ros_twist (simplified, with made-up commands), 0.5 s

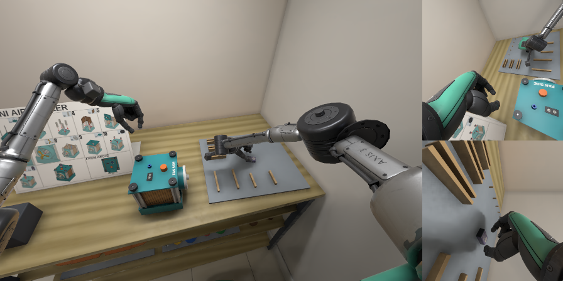R 550 -314 46, -26 -66 -70, 93 -36 0, 23, tips 15 21 124, 15 73 125, 7 44 74, -10 40 66, -22 39 60. L 582 123 262, -13 -11 -98, -65 76 0, 6, tips 15 -32 124, 16 -63 125, 7 -43 74, -9 -40 66, -22 -39 59. Base. Head -14 41. Camera 93 -20 609, 71 -18 -68, -23 -97 1

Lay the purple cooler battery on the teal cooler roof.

right_twist: {linear: {x: 0.004, y: 0.000, z: -0.034}, angular: {x: 0.00, y: 0.00, z: -0.02}}
right_gripper: {position: 0.024}
right_thumb: {thumb_x: 0.000, thumb_y: 0.000, thumb_z: 0.000}
right_index: {index_x: 0.000, index_y: 0.000, index_z: 0.000}
right_middle: {middle_x: 0.000, middle_y: 0.000, middle_z: 0.000}
right_ring: {ring_x: 0.000, ring_y: 0.000, ring_z: 0.000}
right_little: {little_x: 0.000, little_y: 0.000, little_z: 0.000}
left_twist: {linear: {x: 0.000, y: 0.000, z: 0.000}, angular: {x: 0.00, y: 0.00, z: 0.00}}
left_gripper: {position: 0.007}
left_thumb: {thumb_x: 0.000, thumb_y: 0.000, thumb_z: 0.000}
left_index: {index_x: 0.000, index_y: 0.000, index_z: 0.000}
left_middle: {middle_x: 0.000, middle_y: 0.000, middle_z: 0.000}
left_ring: {ring_x: 0.000, ring_y: 0.000, ring_z: 0.000}
left_little: {little_x: 0.000, little_y: 0.000, little_z: 0.000}
cmd_vel: {linear: {x: 0.000, y: 0.000}, angular: {z: 0.000}}
head: {pan: 0.00, tilt: 0.00}
